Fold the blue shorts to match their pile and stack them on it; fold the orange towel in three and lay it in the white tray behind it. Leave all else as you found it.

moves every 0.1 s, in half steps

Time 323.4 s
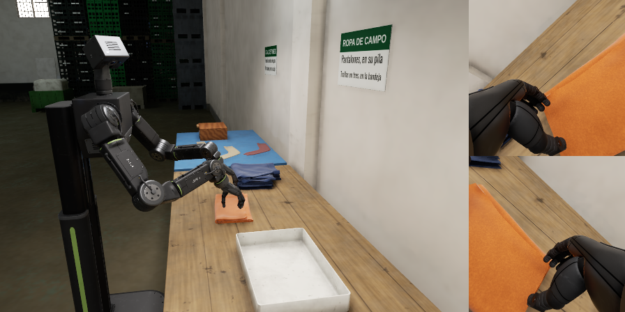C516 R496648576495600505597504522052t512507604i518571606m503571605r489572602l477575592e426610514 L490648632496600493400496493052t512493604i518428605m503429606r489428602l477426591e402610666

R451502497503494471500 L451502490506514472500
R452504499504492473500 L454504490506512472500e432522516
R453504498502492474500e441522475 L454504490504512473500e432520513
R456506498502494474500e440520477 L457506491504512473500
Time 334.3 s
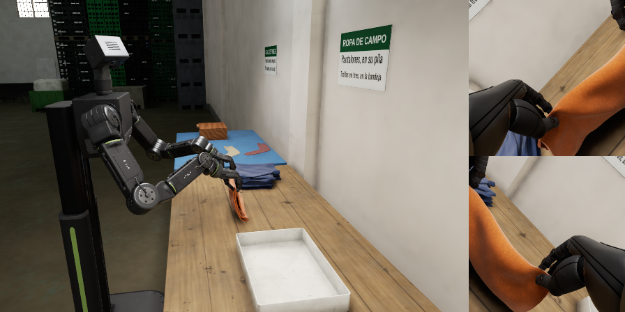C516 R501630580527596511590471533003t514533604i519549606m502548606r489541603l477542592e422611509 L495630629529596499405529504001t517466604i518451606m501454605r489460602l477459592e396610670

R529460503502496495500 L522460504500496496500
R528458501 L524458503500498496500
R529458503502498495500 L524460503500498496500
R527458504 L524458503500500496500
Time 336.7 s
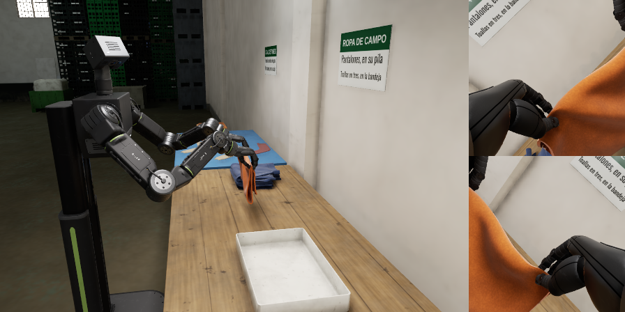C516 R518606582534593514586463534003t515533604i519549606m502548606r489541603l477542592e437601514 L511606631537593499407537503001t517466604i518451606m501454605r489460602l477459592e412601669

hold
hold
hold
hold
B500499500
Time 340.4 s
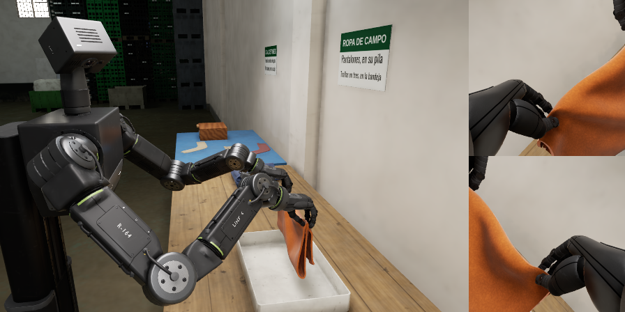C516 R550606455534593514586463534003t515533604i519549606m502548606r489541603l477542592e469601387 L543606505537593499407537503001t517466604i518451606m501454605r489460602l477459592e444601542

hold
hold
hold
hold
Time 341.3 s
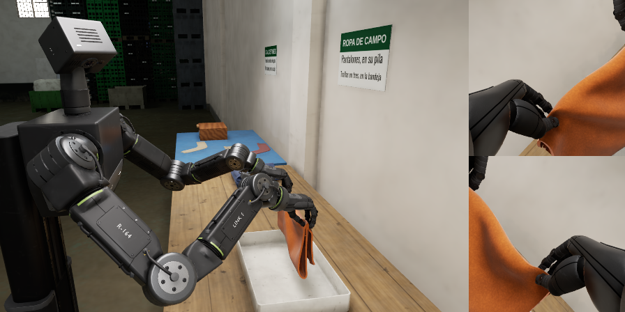C516 R550606455534593514586463534003t515533604i519549606m502548606r489541603l477542592e469601387 L543606505537593499407537503001t517466604i518451606m501454605r489460602l477459592e444601542

hold
R505500502501500497500 L505500502499500498500
R514504501 L514504501500500496500
R522506502502500495500 L520506503
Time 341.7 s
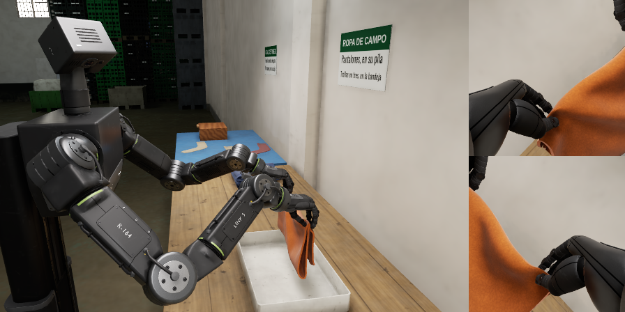C516 R552606455535593514586462534003t515533604i519549606m502548606r489541603l477542592e470601388 L545606505538592499408538503001t517466604i518451606m501454605r489460602l477459592e444601542

R524508503502500495500 L522508504500500496500
R524510503502500495500 L525508505499500494500
R524510503503500494500 L525510505500500491500
R526512502502500492500 L525514505500500491500
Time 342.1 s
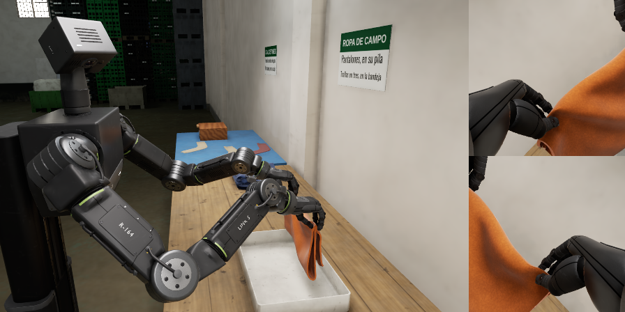C516 R557608456538591515585459534003t515533604i519549606m502548606r489541603l477542592e470601389 L549608506541591499409542503001t517466604i518451606m501454605r489460602l477459592e445601540

R526514502502500492500 L525516505500500491500
R524518503502500492500i497479491 L522518504501500493500
R522520502502500492500 L522518504500500491500
R521522500502502492500 L521520505500498491500
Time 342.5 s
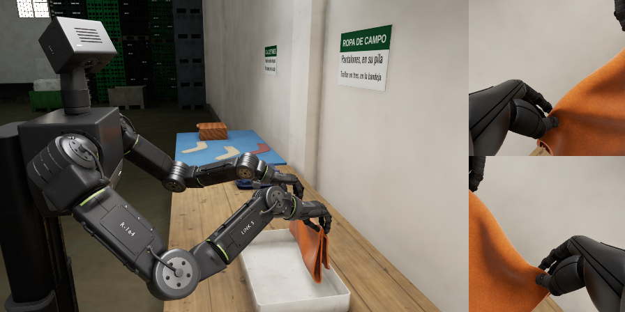C516 R561612457542589516583455533002t515533604i519549606m502548606r489541603l477542592e470601391 L554612507546589499411546503001t517466604i518451606m501454605r489460602l477459592e446601539

R521522500502502492500l500499500 L520522503500498491500
R519524501502502492500 L518524504498500492500
R517526502502500492500 L517528502500500491500
R514532501502500492500 L515532503500500491500
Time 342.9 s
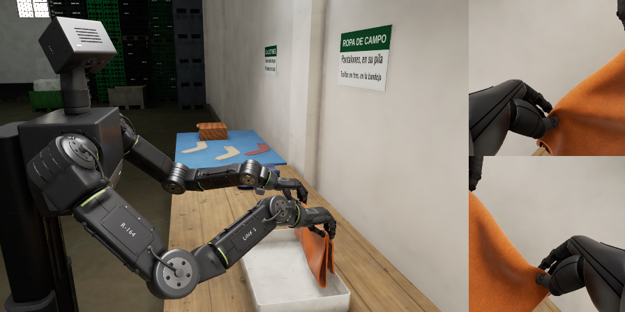C516 R565616457546587518581451532002t515533604i519549607m502548606r489541603l477541592e470602393 L558616507550587498413550502001t517466604i518451606m501454605r489460602l477459592e446602536

R514534501502500492500 L513534502500500491500
R512538501504500491500 L511536503501500493500
R507538501 L506538503501500493500
R499540498503500494500 L499540503499500494500
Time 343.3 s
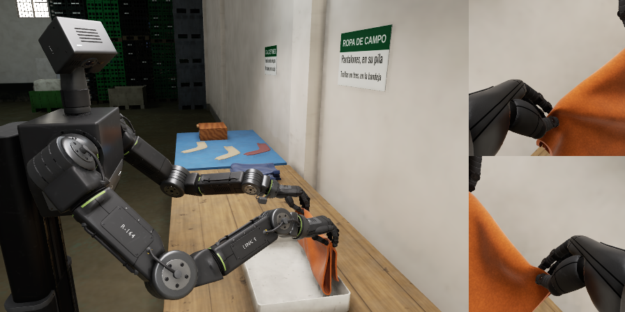C516 R568623457550585519579447531002t515533604i519549607m502548606r489541603l477541592e468604395 L560623508553585499415553503001t517466604i518451606m501454605r489460602l477459592e446604534

R492536498502500495500 L491538500499500494500
R482532496502500495500 L483532498499500494500
R475526495 L476526497
R470518495 L470516495
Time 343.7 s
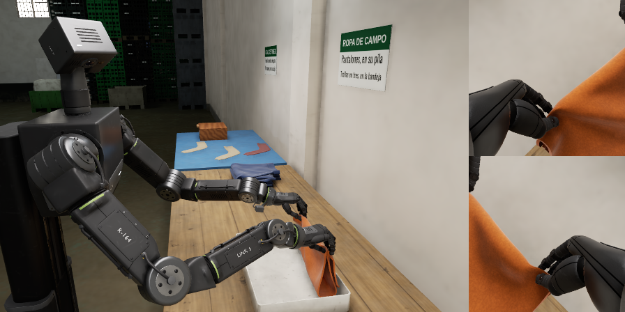C516 R565628457552583520577445531002t515533604i519549607m502548606r489541603l477541592e465607396 L558628508556583498417556502001t517465603i518450606m501454605r489460602l477459592e443607532

R465512494 L465512494
R460508494 L460508494
R460506494 L459506495501500502500
R460506494499500503500 L460506494
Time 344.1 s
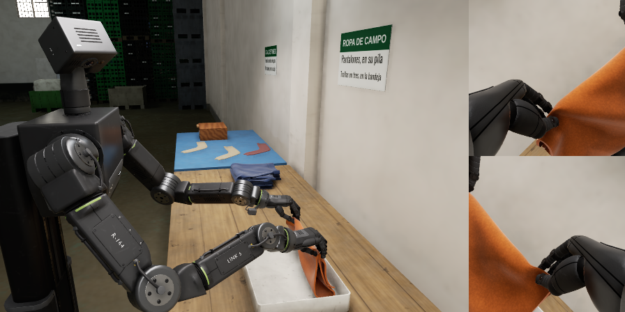C516 R559630456552583520577445531002t515533604i519549607m502548606r489541603l477541592e460611393 L551630507555583498417555503001t517465603i518450606m501454605r489460602l477459592e437611533

R462508493 L463508495499500503500
R465510494499500503500 L466510496499500503500
R468512495499500503500 L468512495500500504500
R471512497498500505500 L470512495500500504500
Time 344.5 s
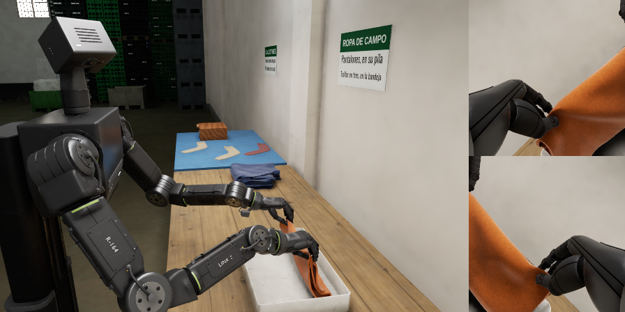C516 R553632455550584520578446531002t515533604i519549607m502548606r489541603l477541592e455613391 L546632506554584498416554503001t517466603i518451606m501454605r489460602l477459592e432613534

R473514496 L473514496500500504500e486504508
R476516497498500505500 L476516497500500504500e488504507
R478516496 L478516496500500504500e488504504
R480514497497500504500 L479516495e489504501
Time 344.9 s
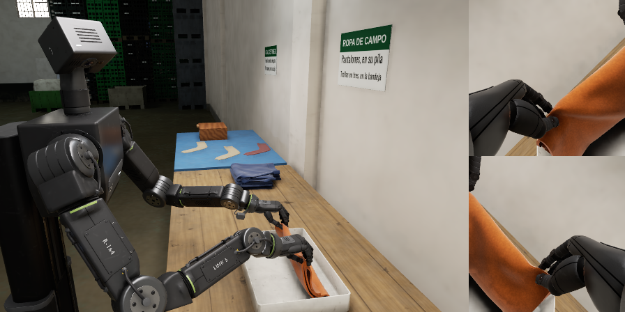C516 R549635454548586519580449532002t515533604i519549607m502548606r489541603l477541592e453614390 L542635505551586498414551503001t517466604i518451606m501454605r489460602l477459592e430614535

R482514496 L482514496500500504500e491504500
R486510496 L486510499e494502501
Le498502501
R497500499
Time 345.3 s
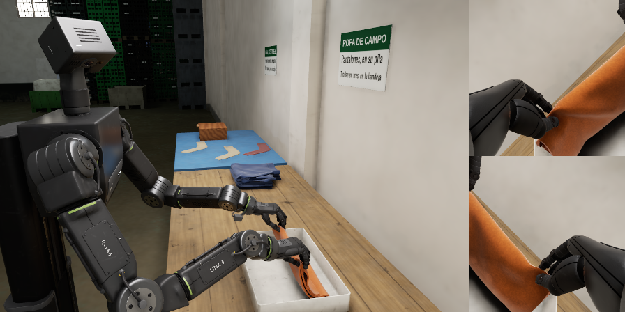C516 R547637454547586518580450532002t515533604i519549607m502548606r489541603l477541592e451615389 L540637505550587498413550503001t517466604i518451606m501454605r489460602l477459592e428615535

hold
R498498501
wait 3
R493504499499500503500 L495502498
R487508498498500505500e502496492 L487508498500500504500
R483514498497500506500 L482514496499500507500
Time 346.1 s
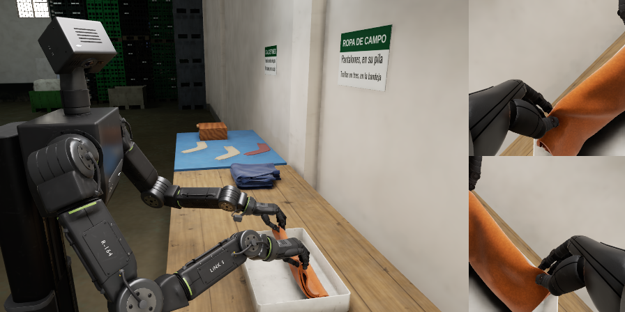C516 R547637454546587518581451532002t515533604i519549607m502548606r489541603l477541592e451615389 L539637505549587498413549503001t517466604i518451606m501454605r489460602l477459592e428615535

R480516497498500508500 L480516497500500509500
R478518498498500508500 L480518497500500509500
R478520496498500508500 L480520497500500509500
R478522496496500509500 L478522496500500509500
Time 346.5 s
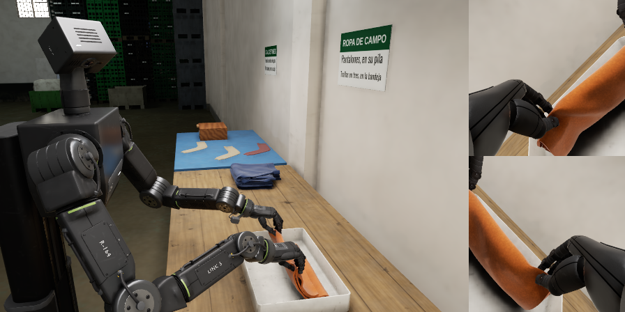C516 R543641453542589516583455533002t515533604i519549607m502548606r489541603l477541592e450615387 L536641504545589498411545503001t517466604i518451606m501454605r489460602l477459592e426615535

R478524496497500511500 L478524496501500511500
R479526495495500512500i497479490 L478526496500500513500
R480526497495500512500 L479526495500500513500
R480528497495500512500 L480528497500500513500
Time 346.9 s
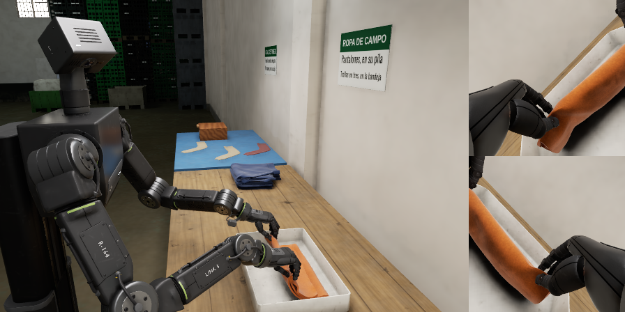C516 R540645452536592514586462534002t515533604i519549606m502548606r489541603l477541592e449615387 L532645504538592499408538503001t517466604i518451606m501454605r489460602l477459592e425616535

R480528497494500514500 L480528497501500515500
R480528497494500514500 L480528497500500516500
R483528498494500514500 L482528496500500516500
R486528499494500514500 L485528497500500516500
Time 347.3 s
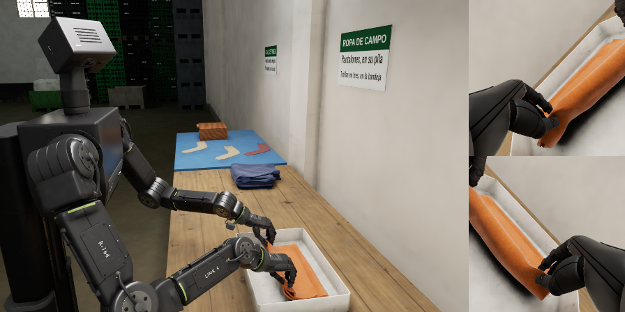C516 R537651452528595511589470535003t515533604i519548606m502548606r489541603l477541592e449615387 L529651503530595499405530503001t517466604i518451606m501454605r489460602l477459592e425616536

R486526499494500514500 L487526498501500515500
R488526499496500514500 L490524498500500513500
R490524498495500512500 L490524498502500512500
R493522499497500511500 L490524498501500511500
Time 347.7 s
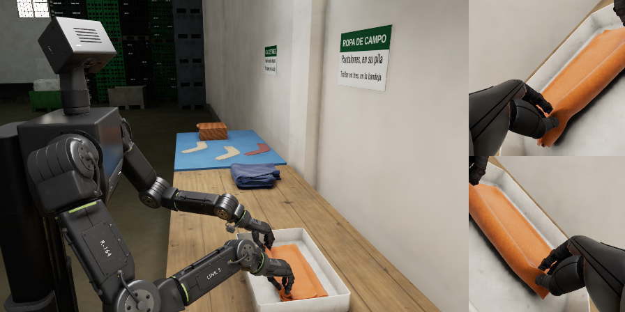C516 R535655452520598508591478536003t515532604i519548606m502548606r489541603l477541592e450615388 L527655503522598499402522503001t517466604i518451606m501454605r489460602l477459592e426616535

R493520499496500509500 L492520498500500509500
R495514498 L495514498
L497508499500500504500
L498504501
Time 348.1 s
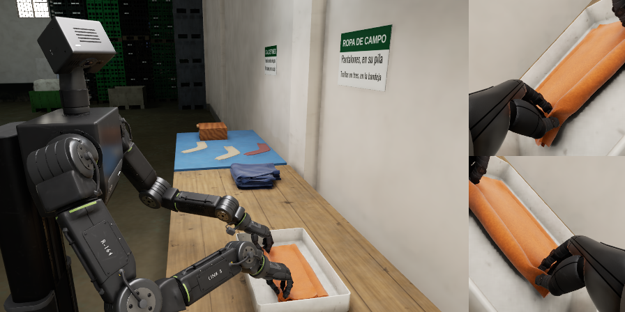C516 R534658451517598506591482536003t515532604i519548606m502548606r489541603l477541592e451615388 L526658502518598499402518503001t517466604i518451606m502455605r489460602l477459592e427615534

hold
hold
hold
R495500498t502527486i498483492m502491495r500500499l499502500 L496498500t500474486i498518492m502507497r500498501l500498501
R492500498t500511495i498495497m502500498r500508500l499506501 L492500502t498490495i499506496m502498499r499490501l498491501
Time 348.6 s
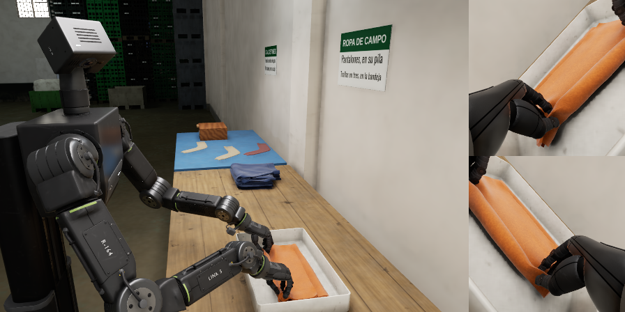C516 R534658451517598506591482536003t515532604i519548606m502548606r489541603l477541592e451615388 L526658502517598499402517503001t517467604i519452606m502455605r489460602l476459592e427615535

R491500496t498492500i499509499m501510499r500517500l498518501 L489500501t496510500i498492499m501489500r500482501l499481501
R489498497t498484500i499513499m501513499r500518499l500518500 L488498499t494516501i498487500m501489500r500481500l500480500
R489496497t498482501i500513500m501512500r501513499 L488496499t494518501i498487500m501485501l502486499
R489496497m501507500r501507499l501505499 L488496499i499491500r501493499
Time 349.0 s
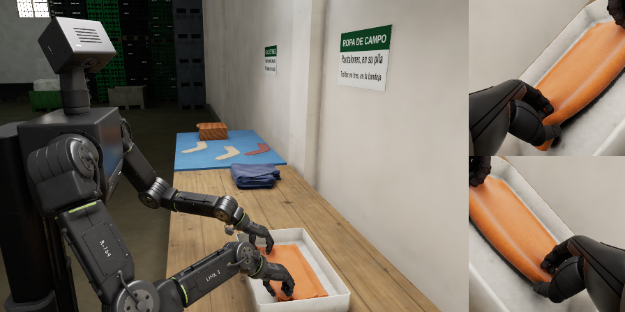C516 R532658451517598506591482536026t513520604i518559605m503560605r489559602l476559593e449615387 L525658503517599499402517503025t513479605i518441606m503443605r489441603l476439592e425616535

R488496495t500496500i500503500m500502500l501505499 L488496499t499504500i499497500m500495501l501497499
R486496496i500499500 L488496499i500501500
R487496498t500502500i500499500r500501500 L488496499m500501500l500499500
R487496498 L488496499
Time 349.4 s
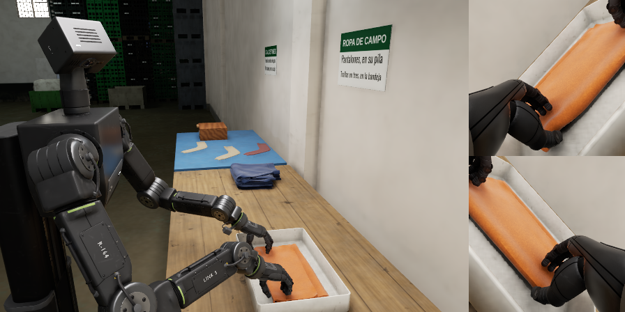C516 R530658450517598506591482536033t513516604i518562605m503562605r490562602l477564592e448616386 L523658503517598499402517503033t512484605i518438606m503438606r490438602l477436592e424616536

R490494498 L488494499
R492494498 L490494498
hold
hold
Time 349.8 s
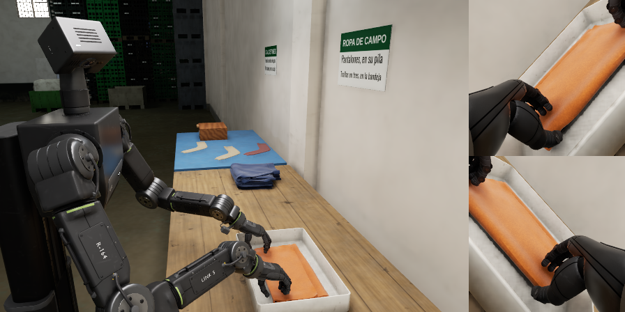C516 R529657450517598506591482536032t512517604i518562605m503562605r490562602l477564592e447616385 L521657502517599499402517503033t512483605i518439606m504438605r490438602l477436592e423616536

hold
R498498501
hold
R498490501 L498490501
R497478499 L498478501
R497466499 L498466501e507492512
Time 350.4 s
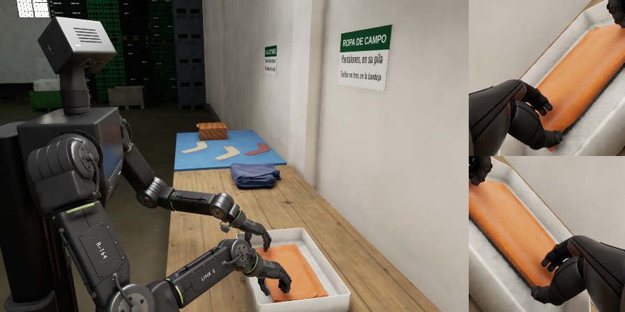C516 R529655450516598506592482536032t512517604i518562605m503562605r490562602l477564592e447616385 L522655502517598499402517503033t512483605i518439606m504438605r490438602l477436592e423616537

R497456499 L497458499e508490514
R497452499 L497452499
R497448499 L497448499
R496444497e517488489 L495442503
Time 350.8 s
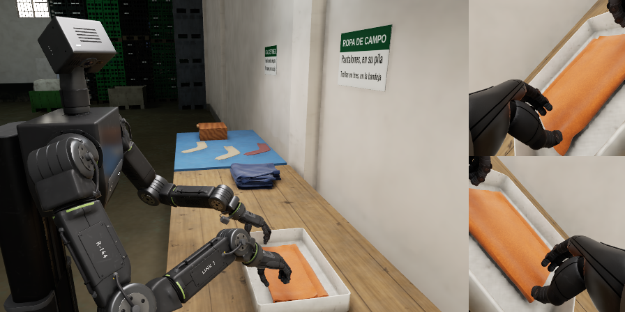C516 R529647450517598506592482536032t512517604i518562605m503562605r490562602l477564592e449615384 L521647502517598499402517503033t512483605i518439606m504438605r490438602l477436592e424615539

R494440494e517486484 L491438505
R489438488 L487438509
R487440484 L483440511
R483442482500496500500 L480444513500504500500
